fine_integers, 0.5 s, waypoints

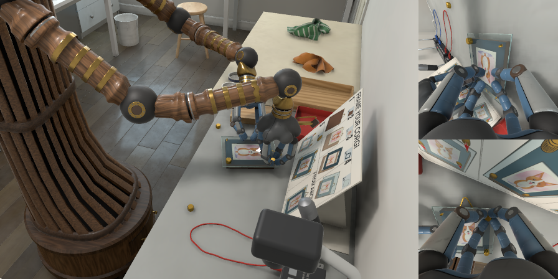R 822 -133 40, 0 0 -100, -52 -86 0, 12, tips 0 -16 178, 16 -3 178, 3 15 178, -15 3 178. L 731 -41 51, 17 -73 -67, -78 31 -54, 27, tips 0 23 178, 23 0 179, 0 -24 178, -24 0 179. Base. Camera 772 -1023 822, -14 76 -63, 98 20 2
82212,-13257,4045,30263,-8400,-62,1174,0,-1620,17778,1615,-306,17822,343,1515,17821,-1479,296,17828,73103,-4086,5057,12780,-23623,11578,2726,0,2323,17833,2341,-2,17889,-11,-2362,17842,-2377,17,17884,0,0,0

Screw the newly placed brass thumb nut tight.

82304,-13229,4063,27192,-15876,-49,13,0,-471,17127,-179,393,16724,-358,-289,16720,336,-532,16725,72984,-4144,4033,12845,-23537,11449,3553,0,3175,18161,2389,-2,17915,-10,-2397,17858,-4472,1126,18497,1,30,0
